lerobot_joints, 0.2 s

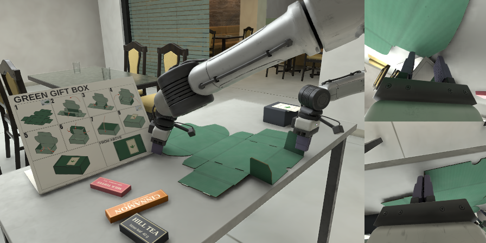R joints 52 30 -91 107 51 -74 61, 388 -66 37, 3 12 -99, -34 93 10, 2. L joints 56 34 -77 56 54 -50 81, 670 350 29, 39 8 -92, -73 64 -25, 44. Torso joints 414. Base. Camera -226 707 458, 84 -43 -33, -46 -89 -3
{"right_j1.pos": 51.5, "right_j2.pos": 30.3, "right_j3.pos": -91.5, "right_j4.pos": 107.1, "right_j5.pos": 50.9, "right_j6.pos": -73.5, "right_j7.pos": 60.6, "right_grip.pos": 2, "left_j1.pos": 55.8, "left_j2.pos": 34.4, "left_j3.pos": -77.0, "left_j4.pos": 55.9, "left_j5.pos": 53.8, "left_j6.pos": -50.4, "left_j7.pos": 81.3, "left_grip.pos": 47, "t1.pos": 414.4, "forward.pos": 0.0, "left.pos": 0.0, "turn_left.pos": 0.0}

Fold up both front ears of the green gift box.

{"right_j1.pos": 51.5, "right_j2.pos": 30.4, "right_j3.pos": -91.6, "right_j4.pos": 107.4, "right_j5.pos": 50.4, "right_j6.pos": -74.0, "right_j7.pos": 61.3, "right_grip.pos": 3, "left_j1.pos": 55.3, "left_j2.pos": 34.4, "left_j3.pos": -76.8, "left_j4.pos": 56.0, "left_j5.pos": 53.0, "left_j6.pos": -49.5, "left_j7.pos": 82.5, "left_grip.pos": 47, "t1.pos": 414.2, "forward.pos": 0.0, "left.pos": 0.0, "turn_left.pos": 0.0}
